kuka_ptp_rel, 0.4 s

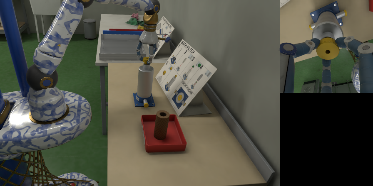R joints -26 26 -3 81 1 73 168, 516 204 249, 0 0 -100, -82 -57 0, 33, tips 0 -22 146, 23 14 145, -22 13 146. Torso joints 564. Base. Camera 271 -787 691, 18 82 -54, 98 -18 6

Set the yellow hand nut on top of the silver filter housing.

PTP_REL {A1 -27.40, A2 6.61, A3 -42.19, A4 0.07, A5 21.68, A6 3.44, A7 2.84}
GRIP(18.7)
